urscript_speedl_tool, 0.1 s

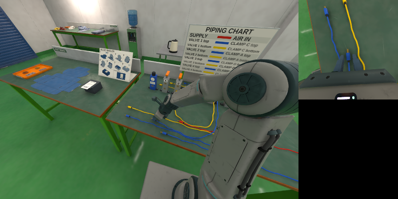R 41 570 422, -36 91 22, 52 0 85, 26. Base. Camera 607, 0 69 73, 100 0 0

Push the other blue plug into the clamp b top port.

speedl(in_tool([-0.014, -0.002, 0.039, 0.00, 0.00, 0.00]), a=5)
rq_move(194)
set_base([0.000, 0.000, 0.00])
